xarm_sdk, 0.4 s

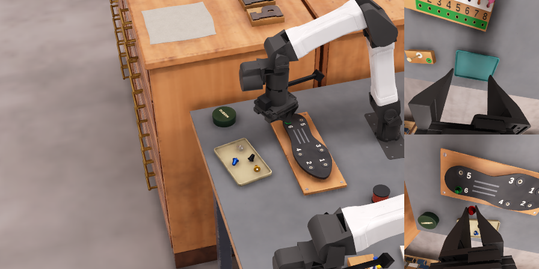R 342 -333 870, 1 -7 -100, -46 89 -6, 17. L 396 295 889, 1 -4 -100, -4 100 -4, 75. Camera 725 1032 2048, -8 -75 -66, -99 16 -6
right.set_servo_cartesian([341.9, -332.6, 869.8, -176.4, -1.1, -152.6])
right.set_gripper_position(189)
left.set_servo_cartesian([396.3, 294.5, 888.7, -177.7, 0.2, -177.7])
left.set_gripper_position(850)

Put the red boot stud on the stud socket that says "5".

right.set_servo_cartesian([313.0, -353.4, 869.8, -174.7, -6.8, -115.3])
right.set_gripper_position(154)
